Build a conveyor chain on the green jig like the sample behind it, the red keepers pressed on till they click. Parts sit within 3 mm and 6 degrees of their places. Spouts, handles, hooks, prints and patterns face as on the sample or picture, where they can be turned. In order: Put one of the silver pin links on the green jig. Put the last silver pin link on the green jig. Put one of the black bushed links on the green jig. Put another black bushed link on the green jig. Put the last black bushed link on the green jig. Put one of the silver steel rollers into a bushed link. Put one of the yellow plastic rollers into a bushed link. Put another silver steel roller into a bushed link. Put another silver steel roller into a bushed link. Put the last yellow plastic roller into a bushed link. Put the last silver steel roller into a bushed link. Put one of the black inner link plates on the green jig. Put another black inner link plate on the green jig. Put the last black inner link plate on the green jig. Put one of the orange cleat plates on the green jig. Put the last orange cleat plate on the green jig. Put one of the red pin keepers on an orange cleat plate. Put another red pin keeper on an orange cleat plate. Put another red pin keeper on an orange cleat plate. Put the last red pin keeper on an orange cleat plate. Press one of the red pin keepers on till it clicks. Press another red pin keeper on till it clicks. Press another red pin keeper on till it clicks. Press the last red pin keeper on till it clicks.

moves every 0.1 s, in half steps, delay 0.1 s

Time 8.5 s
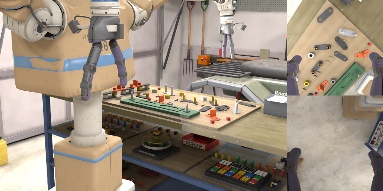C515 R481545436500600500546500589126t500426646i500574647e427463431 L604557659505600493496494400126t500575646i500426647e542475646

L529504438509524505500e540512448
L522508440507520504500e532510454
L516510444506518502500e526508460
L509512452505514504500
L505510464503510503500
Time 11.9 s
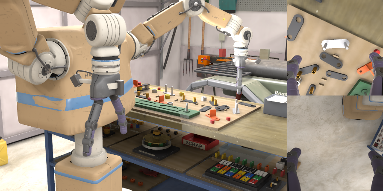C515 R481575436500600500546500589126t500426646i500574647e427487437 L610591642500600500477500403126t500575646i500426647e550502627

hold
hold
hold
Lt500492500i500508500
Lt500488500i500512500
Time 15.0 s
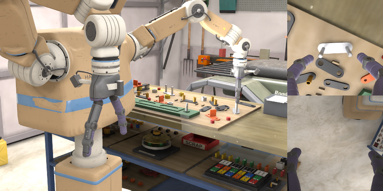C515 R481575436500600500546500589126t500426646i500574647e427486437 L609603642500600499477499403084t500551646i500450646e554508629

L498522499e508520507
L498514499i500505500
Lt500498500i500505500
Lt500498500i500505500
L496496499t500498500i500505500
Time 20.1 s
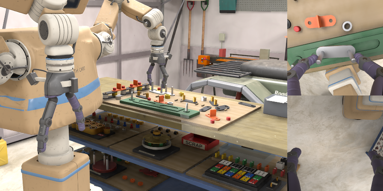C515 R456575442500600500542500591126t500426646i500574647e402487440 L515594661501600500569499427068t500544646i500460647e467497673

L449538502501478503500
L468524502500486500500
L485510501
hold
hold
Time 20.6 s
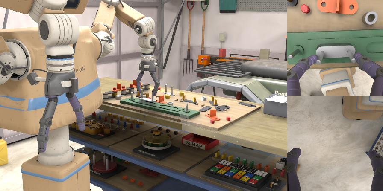C515 R456575442500600500542500591126t500426646i500574647e402486440 L508600661500600500577500436068t500544646i500460647e464500676

hold
L497500501
L497504503
L497508501
L497512501500502500500
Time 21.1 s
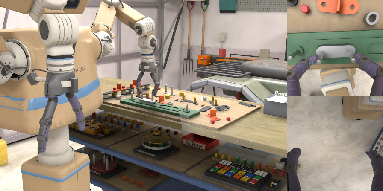C515 R456575442500600500542500591126t500426646i500574647e402486440 L508602662500600500577500436068t500544646i500460647e464501676

L498510499
L498506499
L496502499
hold
hold
hold
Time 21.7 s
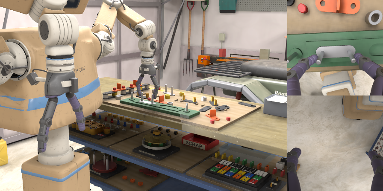C515 R456575442500600500542500591126t500426646i500574647e402486440 L508604662500600500576500435069t500544646i500459647e465502677

Lt500495500i500507500
Lt500501500i500501500
L497496501t500502500i500498500
L497494501t500504500i500496500
L498484499t500506500i500492500
L498470499t500502500i500496500
L502460507t500503500i500494500
L506458519501502498500t500501500
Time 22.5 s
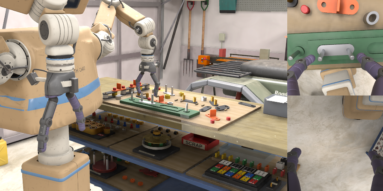C515 R456575442500600500542500591126t500426646i500574647e402486440 L508599663500600500576500435080t500550646i500453647e463499675

L516472541503508499500t500501500
L528490562505512497500
L537498581506514496500
L541498593506516494500
L543498596506518494500
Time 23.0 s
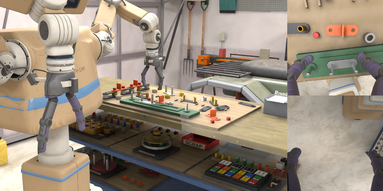C515 R456575442500600500542500591126t500426646i500574647e402487440 L517596680503600503569500428084t500550646i500450647e465499675

L544500596506518494500
L543504596506518494500
L543506596507518492500
L543510596507518492500
L543510594507518492500
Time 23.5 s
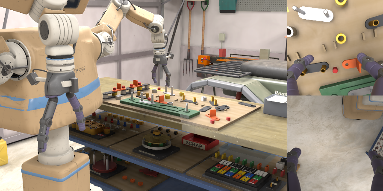C515 R456575442500600500542500591126t500426646i500574647e402487440 L529598706510599506556499417084t500550646i500450647e476505676

L541512589506516494500
L535510579506514494500
L524508556504510493500
L515504537504506495500
L505500516
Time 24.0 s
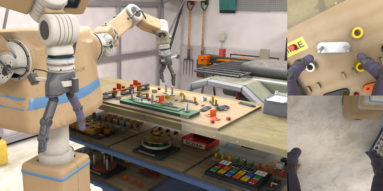C515 R456575442500600500542500591126t500426646i500574647e402487440 L538601724515599508546500411084t500550646i500450647e488515677

hold
hold
hold
L498504499
L499512497
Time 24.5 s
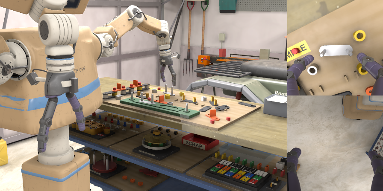C515 R456575442500600500542500591126t500426646i500574647e402487440 L538601724515598508546500411084t500550646i500450647e488516677

L499522497
L498528499t500494500i500504500
L498524499
L498516499i500504500
Li500504500
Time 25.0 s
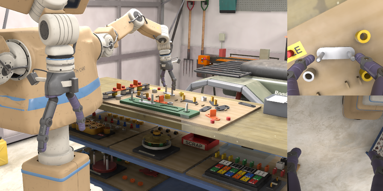C515 R456575442500600500542500591126t500426646i500574647e402487440 L539608724515599508546500411076t500545646i500453647e489520678

Li500505500
L496496499500502500500
Lt500504500i500505500
Li500505500
Lt500498500i500502500
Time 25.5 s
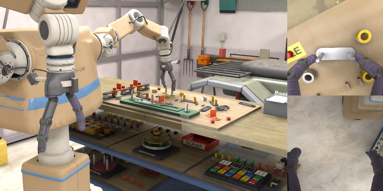C515 R456575442500600500542500591126t500426646i500574647e402487440 L539608724515599508546500411073t500548646i500458647e489520678

Lt500492500i500506499
Lt500488499i500511498
L496486499i500513498
L496472499t500489499i500515498
R496498499 L497452491500498500500
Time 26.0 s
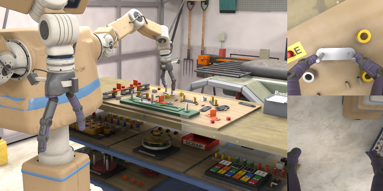C515 R456575442500600500542500591126t500426646i500574647e402487440 L539606724515599508546500411068t500544646i500459647e489519678

L497436478500496500500
L494444454500494500500
L492462428500490500500
L490482408500488500500
L489492398498486499500e460476500
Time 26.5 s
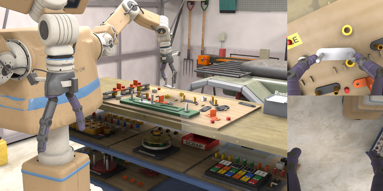C515 R456575442500600500542500591126t500426646i500574647e402487440 L537596708514598510553501415068t500544646i500459646e481506675

L488496393498486499500
L490496388498486499500
L490496389498484499500
L490498389497484501500
L490498389497486501500
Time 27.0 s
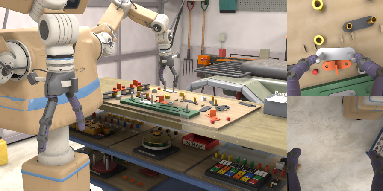C515 R456575442500600500542500591126t500426646i500574647e402487440 L535596681514598512564500423068t500544646i500459646e476502675

L489500391497486501500
L489504391497484501500
L489508391498484499500
L489512398498486499500
L491514405497486501500
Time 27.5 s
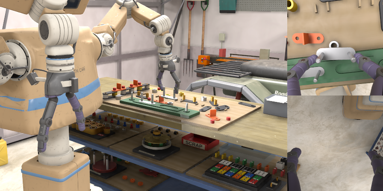C515 R456575442500600500542500591126t500426646i500574647e402487440 L532598650512598514574500433068t500544646i500459646e486502671

L492512426497490501500
L495508452497494501500
L495502475498496499500
L497498491
hold
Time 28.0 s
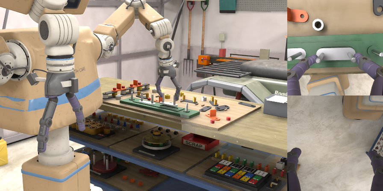C515 R456575442500600500542500591126t500426646i500574647e402487440 L532600641511598514577500436068t500544646i500459646e494502666

hold
hold
hold
L498500499
L498504499500498500500
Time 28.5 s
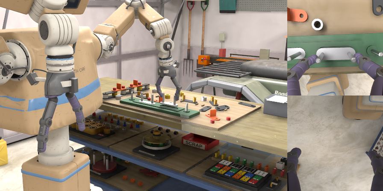C515 R456575442500600500542500591126t500426646i500574647e402487440 L532601641511598513577500436068t500544646i500459646e494502666

L498510499
L497514501
L497512501
L497508501
hold
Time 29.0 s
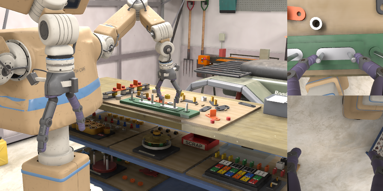C515 R456575442500600500542500591126t500426646i500574647e402487440 L532604641511598514578500437068t500544646i500459646e496504666

hold
Lt500493500i500511499
L498496499t500497500i500504500
Lt500501500i500499500
L498494499t500503500i500497500
L497482501t500505500i500495500
L497470501t500502500i500497500
L504462506500504500500t500508500i500491500
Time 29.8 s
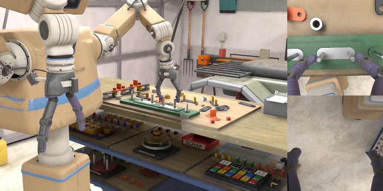C515 R456575442500600500542500591126t500426646i500574647e402487440 L532601642511598514578500437077t500548646i500455647e494502666

L517462512501508498500t500505500i500492500
L538476525503516497500
L558490536505526497500
L574496545506532496500
L582498552504536493500
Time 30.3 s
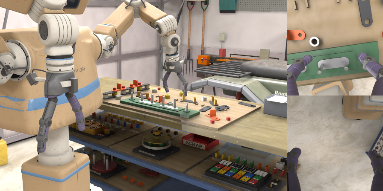C515 R456575442500600500542500591126t500426646i500574647e402487440 L545596648515598514565500424089t500553646i500448647e494502666

L585502555505538491500
L584506552505536491500
L586510553505538491500
L582514552505538491500
L583516554503538490500
